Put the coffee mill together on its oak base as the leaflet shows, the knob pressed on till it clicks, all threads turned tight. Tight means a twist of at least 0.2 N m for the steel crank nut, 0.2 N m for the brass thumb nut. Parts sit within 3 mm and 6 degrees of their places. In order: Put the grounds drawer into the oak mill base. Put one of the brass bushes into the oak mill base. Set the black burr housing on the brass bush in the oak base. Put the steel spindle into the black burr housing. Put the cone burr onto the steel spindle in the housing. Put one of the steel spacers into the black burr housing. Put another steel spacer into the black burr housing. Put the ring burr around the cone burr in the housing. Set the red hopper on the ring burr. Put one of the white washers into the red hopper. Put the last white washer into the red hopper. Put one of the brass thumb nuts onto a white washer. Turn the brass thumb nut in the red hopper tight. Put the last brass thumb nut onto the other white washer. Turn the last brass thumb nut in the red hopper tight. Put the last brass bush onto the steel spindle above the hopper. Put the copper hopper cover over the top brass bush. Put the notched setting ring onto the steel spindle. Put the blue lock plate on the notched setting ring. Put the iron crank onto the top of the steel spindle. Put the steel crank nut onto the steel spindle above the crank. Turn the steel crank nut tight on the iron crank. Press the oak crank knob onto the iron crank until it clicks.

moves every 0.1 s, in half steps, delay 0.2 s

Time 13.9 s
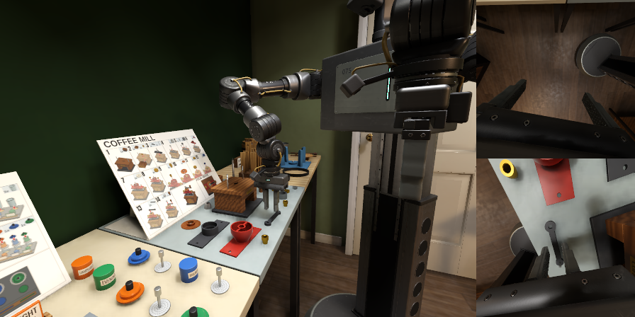C511 R526582432500600500416500555025e495476470 L559525324500600500565500576110e608432296

R500542498
R500534500
R500520502
hold
R500502500
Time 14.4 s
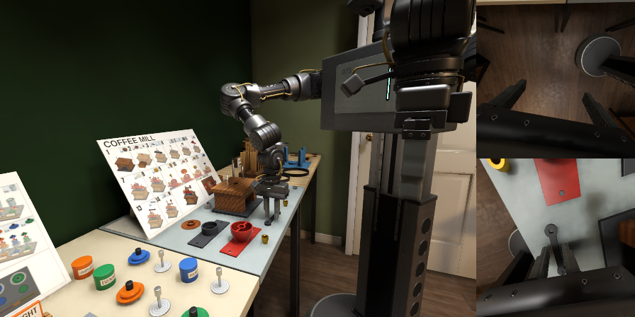C511 R526590431500600500416500554025e496483469 L559525324500600500565500576110e608432296

hold
R500500500500500502481
hold
hold
hold
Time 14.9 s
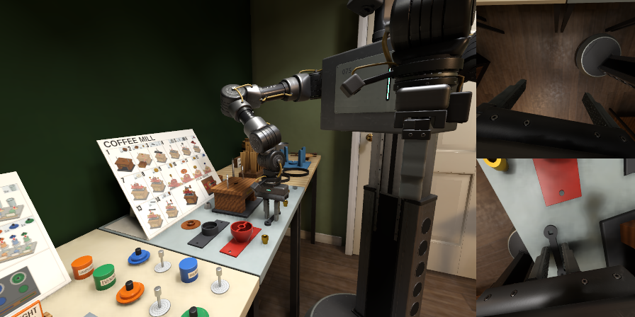C511 R526591431499600500416499555024e496484469 L559525324500600500565500576110e608432296

hold
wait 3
R500470500498500498500
R500444494
R500452468
R501478444
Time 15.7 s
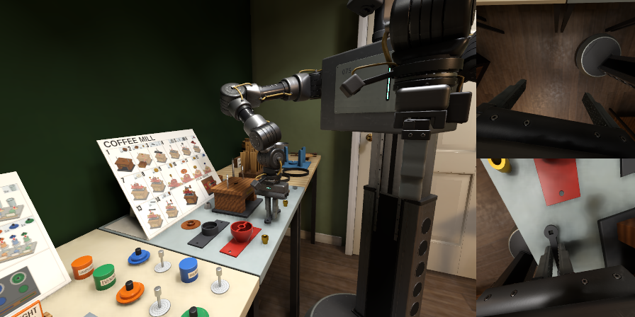C511 R526588431500600499416500555012e496483469 L559525324500600500565500576110e608432296

R501500442
R500510456
R501510480
hold
R500500502
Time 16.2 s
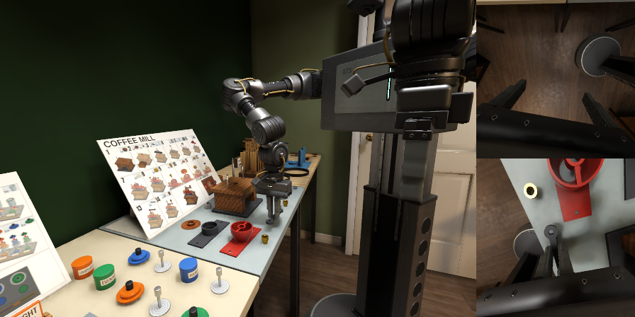C511 R526585420500600500416500555012e498479462 L559526323500600500565500576110e608432296

hold
hold
R500520498502498500500
R500538500e506522490
R500534500
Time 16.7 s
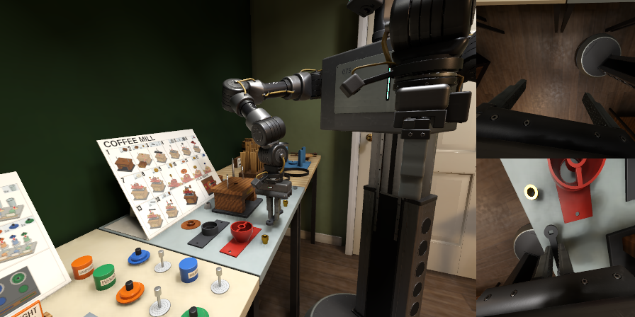C511 R526585419500600499416500554012e498480461 L559525324500600500565500576110e608432296

R500518500
R502508500
hold
R500500500
hold
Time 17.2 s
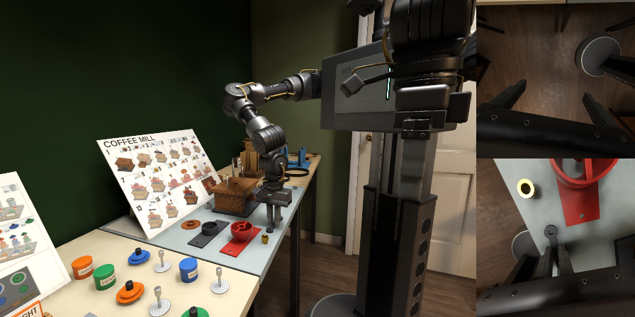C511 R526591419500600500416500554012e499484460 L559525324500600500565500576110e608432296

hold
R500500500500500500510
R500500500500500500509
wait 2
R500484500
R500456502
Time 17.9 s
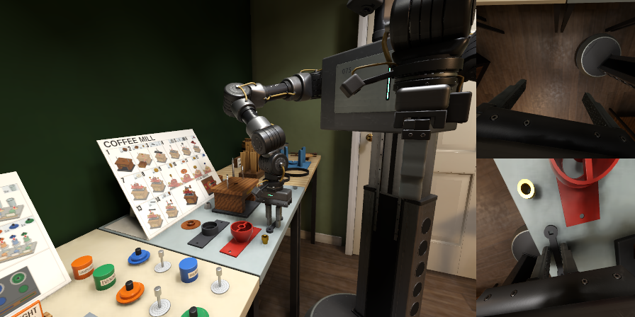C511 R526591419500600500416500554021e499484460 L559525324500600500565500576110e608432296

R498426504
R496404510
R489398523498500502500
R476406547
R462430572498500500500e482434585
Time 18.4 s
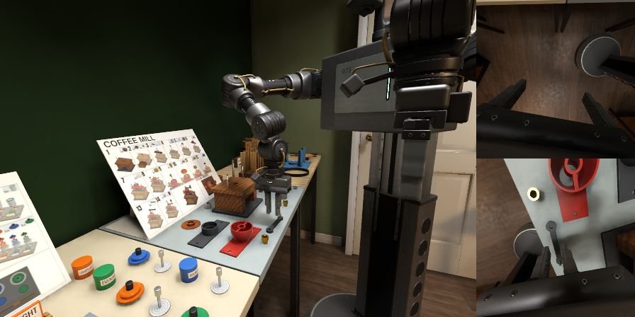C511 R525578420500600500416500554021e497473462 L559525324500600500565500576110e608432296

R454452590498500500500
R449468600498500500500
R449474602498500502500
R449476600
R451476598e510478625
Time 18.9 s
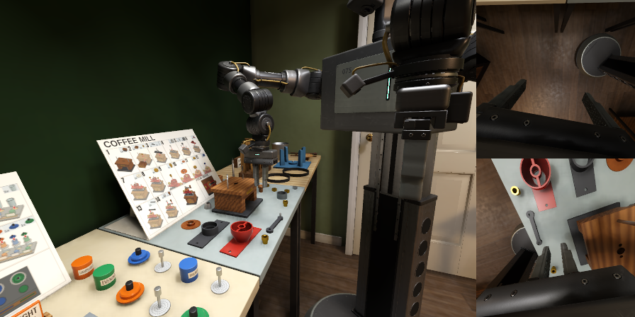C511 R516561439499600497416500554021e493458486 L559525324500600500565500576110e608432296

R449476598498500502500
R451476598e530502634
R451476600e536510626
R447474600500500502500e544504620
R447474598498500502500e551498609
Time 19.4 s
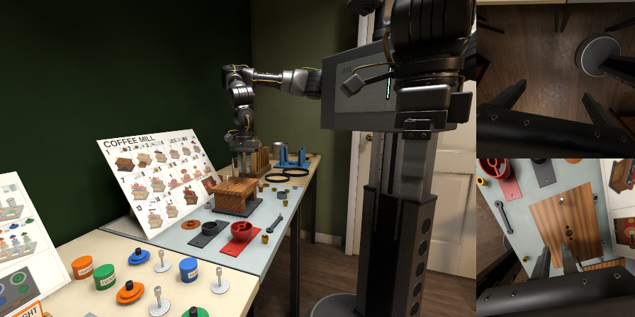C511 R503554465497600495416500554021e497455520 L559525323500600500565500576110e608432296

R451476598e553502599
R451474598498500502500e556504589
R449476600e554506579
R449478598500500502500
R447476600500500502500
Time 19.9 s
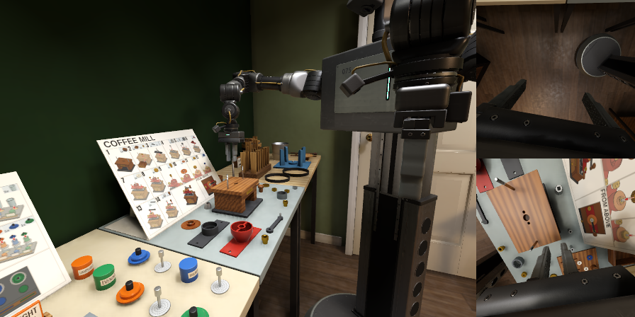C511 R489547491496600493416501554021e510456549 L559525324500600500565500576110e608432296

R449474598498500502500
R449474596
R449476598500500502500
R449476598500500502500
R449474598500500502500
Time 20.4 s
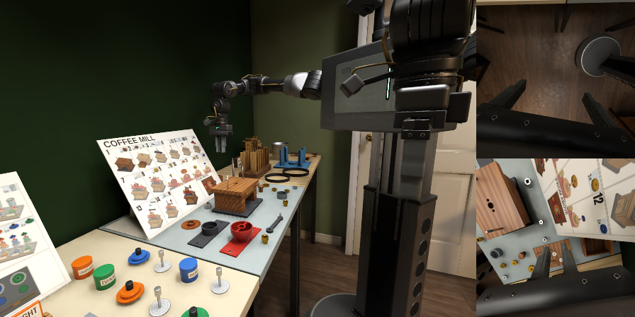C511 R476541517495599491416501554021e522459563 L559525324500600500565500576110e608432296

R447474598500500502500e504492502
R447474598500500502500e496484494
R447474600500500502500e483480481
R445486595500500502500e471486471
R443506591500500502500e458488456
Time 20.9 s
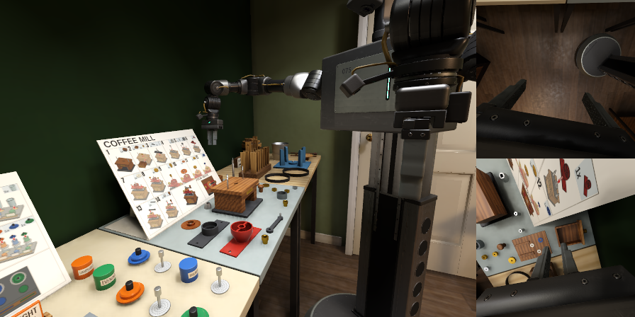C511 R463535543494599489416501554021e525459565 L559525324500600500565500576110e608432296

R450540572500500502500e452506452
R460574536500498504500e460532460
R474602507e471560479
R482612491500500502500e479570481
R487614483e481570481
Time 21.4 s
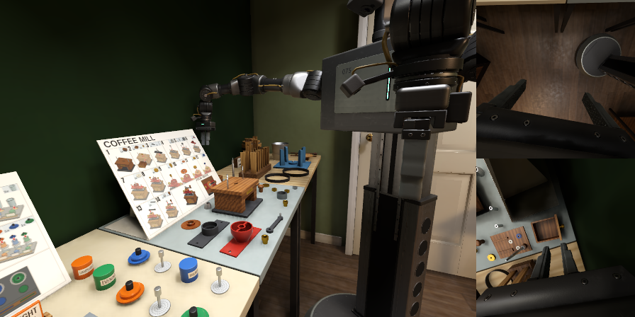C511 R451541562493599487415501553021e515460556 L559525324500600500565500576110e608432296

R489616479498500502500e483570475
R489602479
R491582484
R495554488500500502500
R498524494
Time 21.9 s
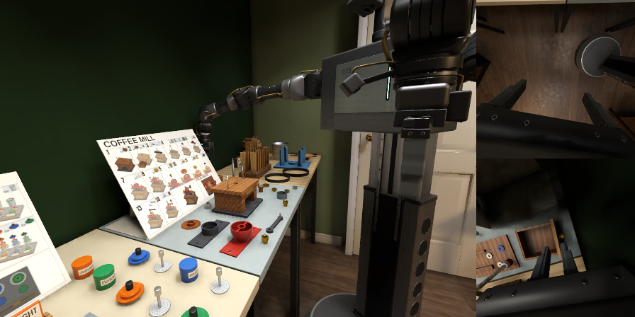C511 R448569560492599486415501553021e510477549 L559525324500600500565500576110e608432296

hold
hold
hold
hold
hold
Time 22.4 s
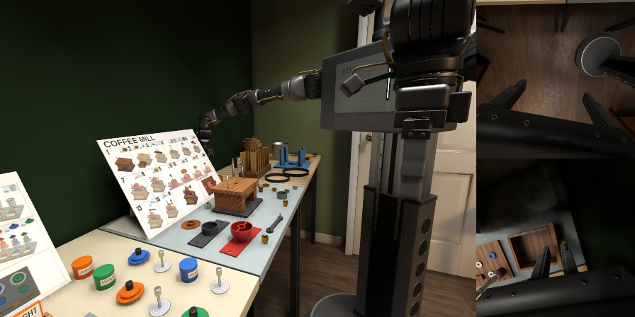C511 R447576558491599486415500553021e509482547 L559525324500600500565500576110e608432296

hold
R500500498
hold
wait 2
R498520500
R498538500
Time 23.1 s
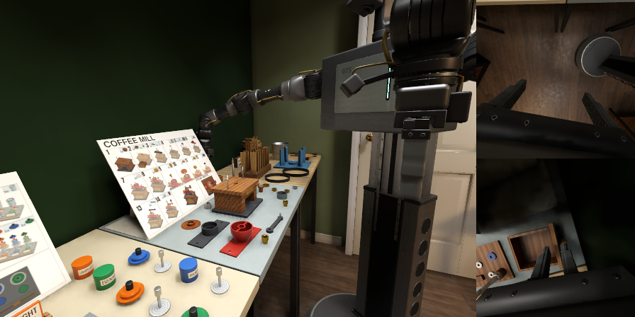C511 R447576558491599486415500553021e509482547 L559525324500600500565500576110e608432296

R500534500
R500518500
R500506500
R500502500
hold
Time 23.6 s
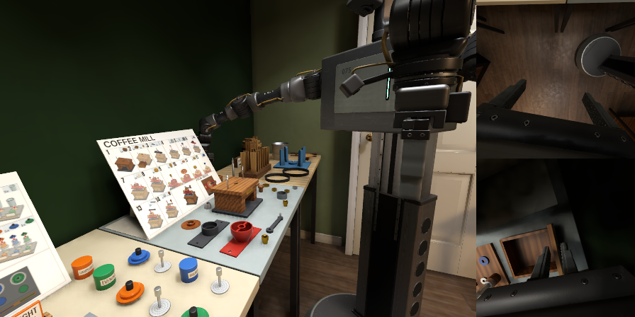C511 R447582558491599486415500553021e508487544 L559525324500600500565500576110e608432296

R500500500500500500479
hold
hold
hold
hold
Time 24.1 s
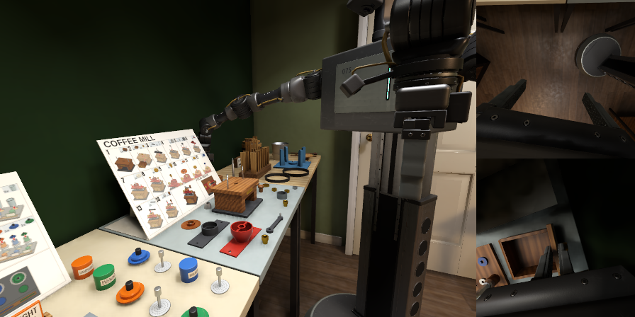C511 R447582558491599486415500553008e507487544 L559525324500600500565500576110e608432296

hold
hold
hold
R502498500
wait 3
R502474500
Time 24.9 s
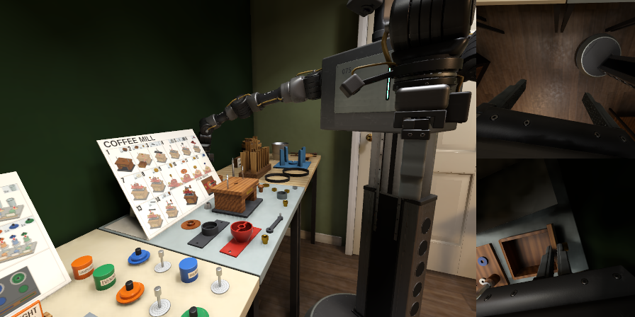C511 R447582558491599486415500553008e508487544 L559525324500600500565500576110e608432296

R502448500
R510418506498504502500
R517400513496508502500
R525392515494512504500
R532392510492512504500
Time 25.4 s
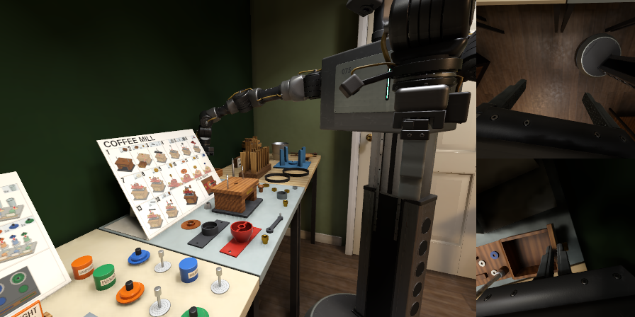C511 R448570559490598485416499555008e510479550 L558525324500600500565500576110e608432296

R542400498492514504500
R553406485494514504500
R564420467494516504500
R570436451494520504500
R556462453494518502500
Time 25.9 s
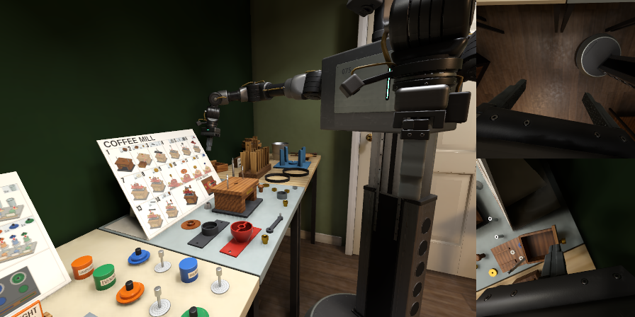C511 R458544558483597482424499565000e528468568 L559525324500600500565500576110e608432296

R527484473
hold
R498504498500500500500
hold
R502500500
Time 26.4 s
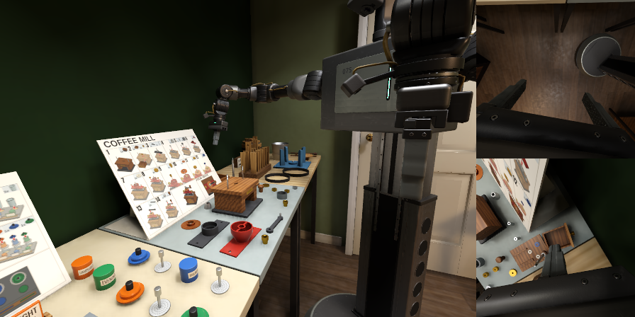C511 R467537551480596480430500572000e540470577 L559525324500600500565500576110e608432296

hold
R496514506502498498521
R481552525506494494500
R470586539511490488500
R466602538513490489500
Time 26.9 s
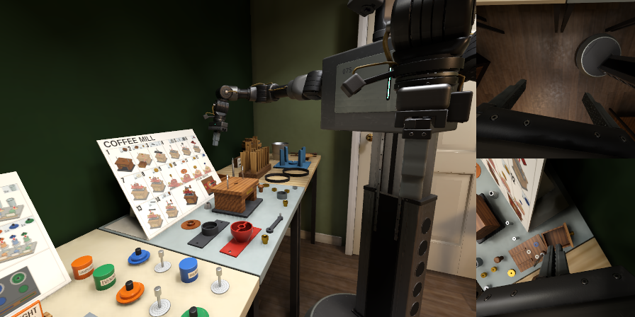C511 R467540552481596481429500571010e539470577 L559525324500600500565500576110e608432296

R469606529513488489500
R477608513513488489500
R484600499510490492500
R488582491508496496500
R492554490
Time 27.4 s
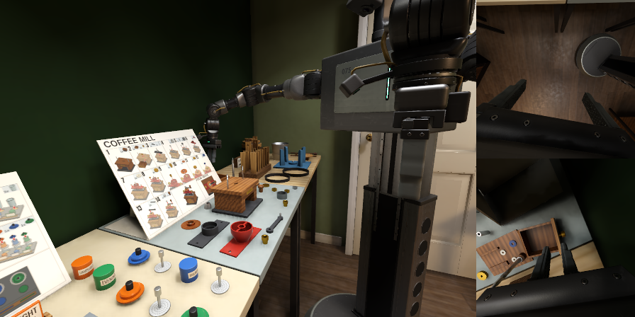C511 R459566559493599490423501563021e523472564 L559525324500600500565500576110e608432296

R496526494
hold
hold
hold
hold
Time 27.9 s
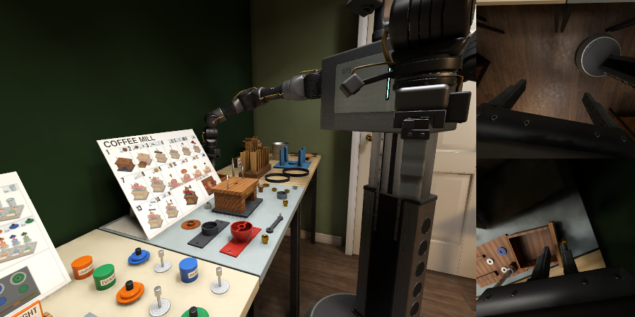C511 R458576558494600493422500563021e517477558 L559525324500600500565500576110e608432296

R500500500
R500508500
R500526502498498500500
R500538502
R500530502
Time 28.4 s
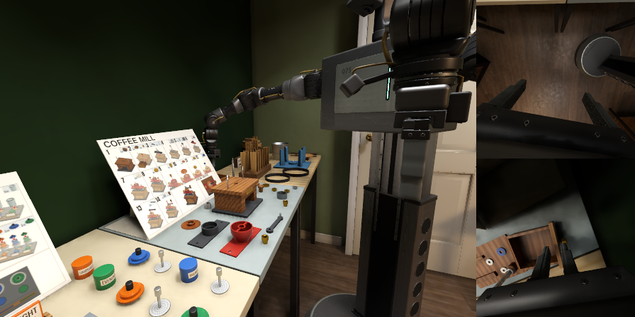C511 R458577558494600492422500563021e517477558 L559525324500600500565500576110e608432296

R500516498
hold
R502500500
hold
R500500500500500500479
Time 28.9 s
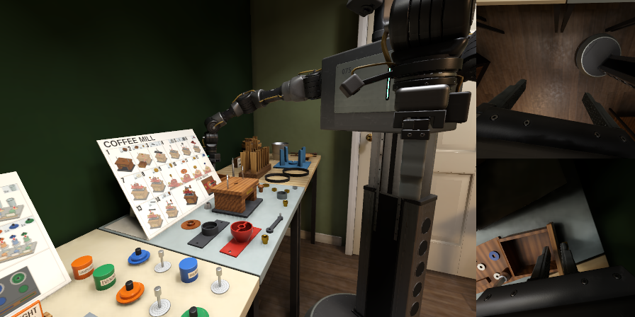C511 R458583558494599492422500562021e515481556 L559525324500600500565500576110e608432296

hold
R500500500
hold
hold
hold
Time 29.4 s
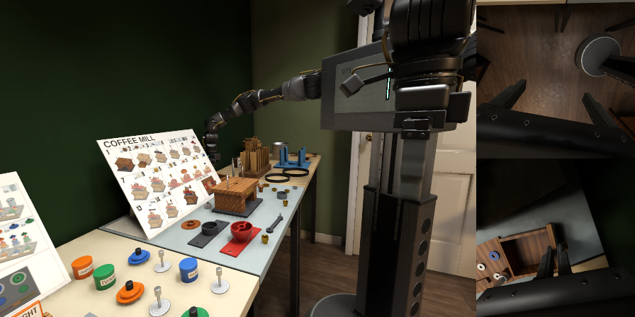C511 R458583558494599492422500562008e515481556 L559525324500600500565500576110e608432296

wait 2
R498468506
R496442510
R498452508500500500500
R500480502
hold
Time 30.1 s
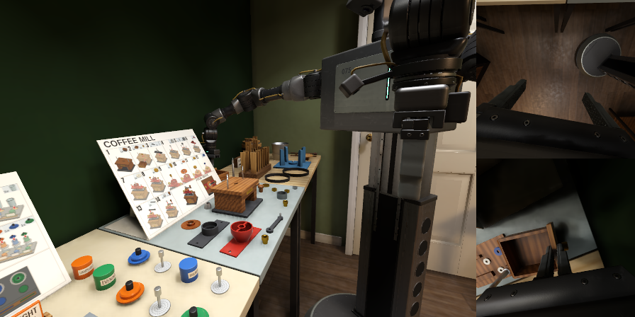C511 R457576559494599492422500562008e516478558 L559525324500600500565500576110e608432296

hold
hold
hold
R494458506498504502500
R486416509498508502500
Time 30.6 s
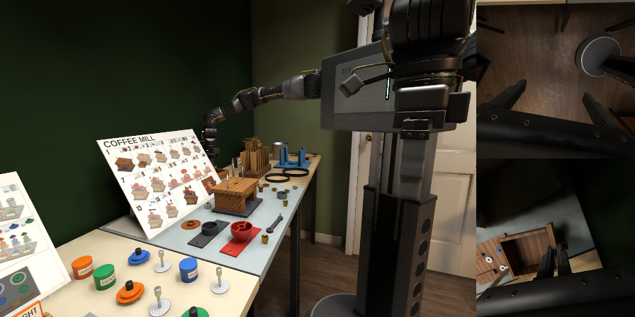C511 R457575559494599492422500562008e516477558 L559525324500600500565500576110e608432296

R490394510494510504500
R502396504492510506500e533456532
R518402495492510508500
R531408481492512508500
R548424464490512510500
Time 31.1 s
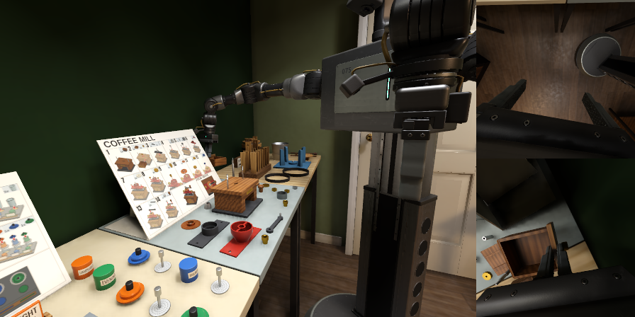C511 R455553561489599488426500568008e521469562 L559525324500600500565500576110e608432296

R561440449490512510500
R567462437492512508500
R566478429492514506500
R560490419494516502500
R554496411496520500500
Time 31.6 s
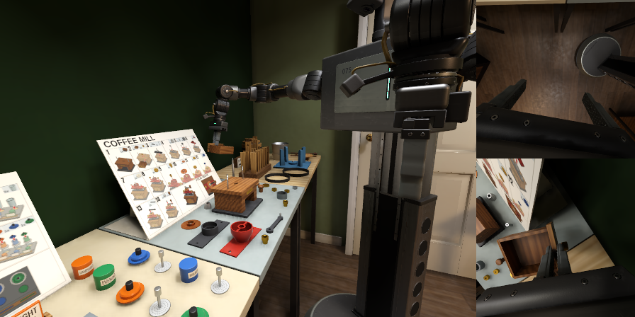C511 R469537549479596483434499575008e540470577 L559525324500600500565500576110e608432296

R547500406500524498500
R543502404500528496500
R539500404500532494500
R537498404502538492500
R537494404502542490500e417458442 Le500502500
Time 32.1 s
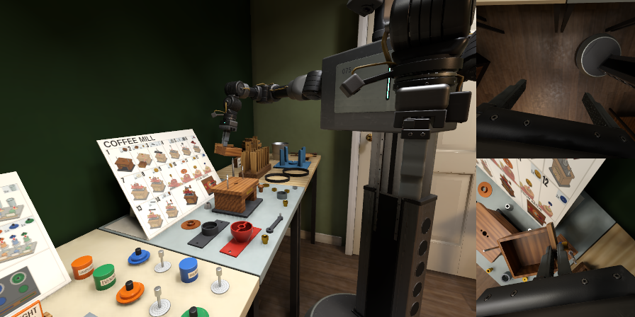C511 R482537526476596487452500588008e542470578 L559525324500600500565500576110e608432296

R539492404503544488500e411446430
R541492406501548488500e414430416
R543494406501552488500e417418400
R545494408500556490500e423418388
R547496408498558492500e432436383
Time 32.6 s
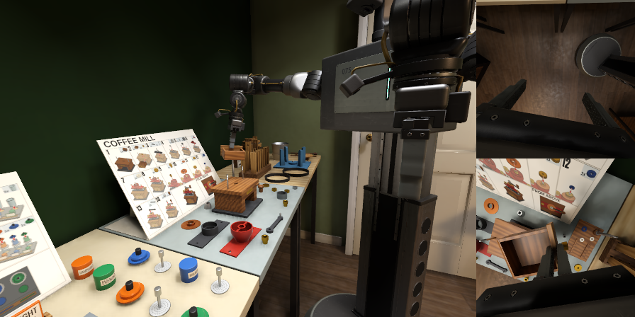C511 R492535501481598498490500599008e521458562 L559525324500600500565500576110e608432296

R551502408498560492500e438454381
R552506410496560494500e448466377
R556508413496562496500
R558508415496564496500
R562510417498564496500
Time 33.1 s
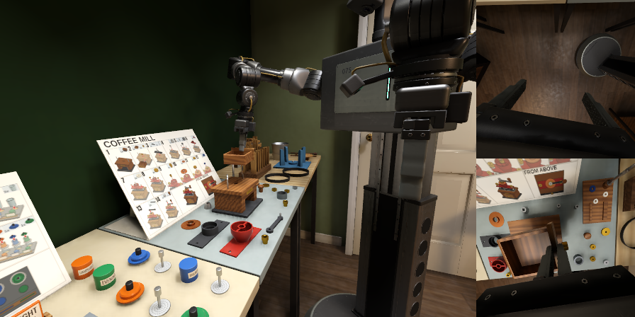C511 R504536478488599505541500591008e503443531 L559525324500600500565500576110e608432296

R566514419498564498500
R568518423496566498500e490498379
R570522429496566498500
R573528435498568500500
R575536442498570500500
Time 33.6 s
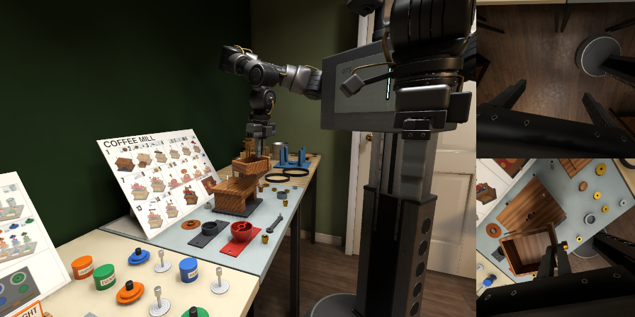C511 R521540457494599509584500554008e496440497 L559525323500600500565500576110e608432296

R573546449498572500500
R564558459500572500500
R543574474500568500500
R523588489498566500500
R494592506498558500500
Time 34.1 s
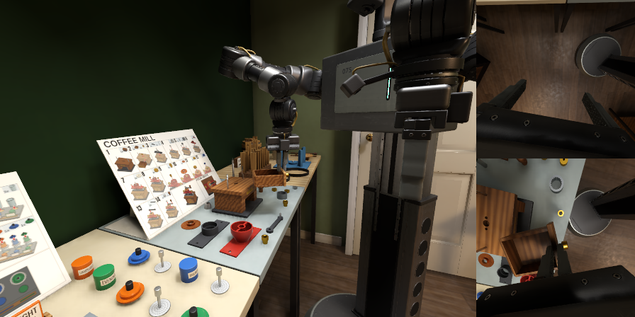C511 R539552443500599510600500494008e497449469 L559525323500600500565500576110e608432296

R475590517498546500500
R473574517500526500500
R483554511
R494528506500502502500
hold
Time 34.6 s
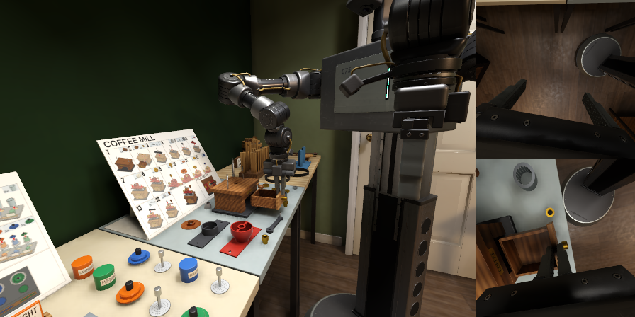C511 R536574445505599509590499456008e494472472 L558525324500600500565500576110e608432296

R500498500
hold
hold
hold
R498504500
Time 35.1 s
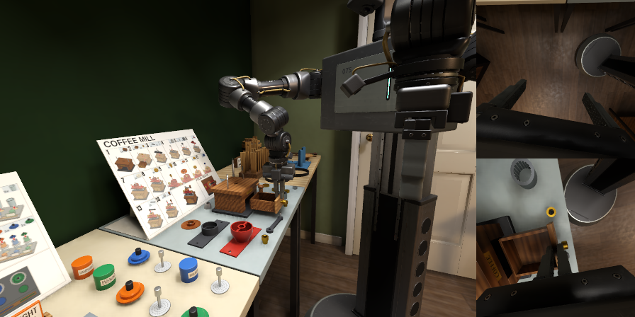C511 R536576445504600509590500455008e494475473 L559525324500600500565500576110e608432296

R498508500
R492506504
R486502507
R482500509
R482500509
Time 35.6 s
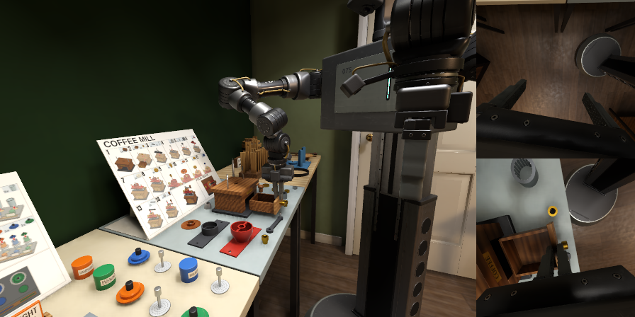C511 R535578446504600509590500456008e494476474 L559525323500600500565500576110e608432296

R484498507
R482498509
R469500515
R457500522
R449500526
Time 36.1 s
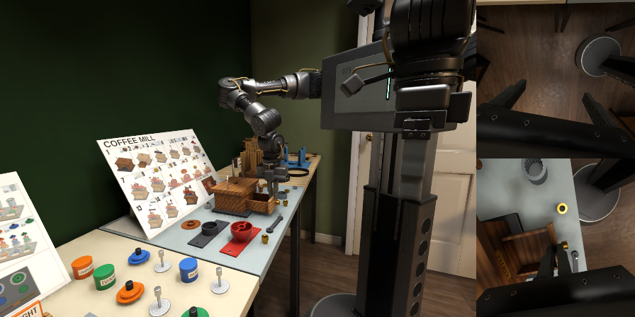C511 R530578448504600509590500456008e493475479 L559525324500600500565500576110e608432296

R451500526
R465502518
R479502511
hold
R498500500
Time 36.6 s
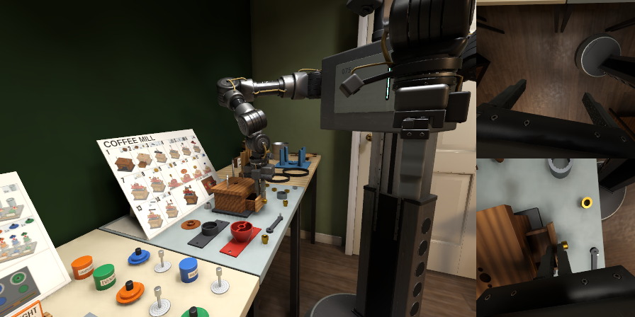C511 R519578454504600509590500455008e492473490 L559525324500600500565500576110e608432296

hold
hold
R500500500500498500510
R500500500500498500508
hold
hold
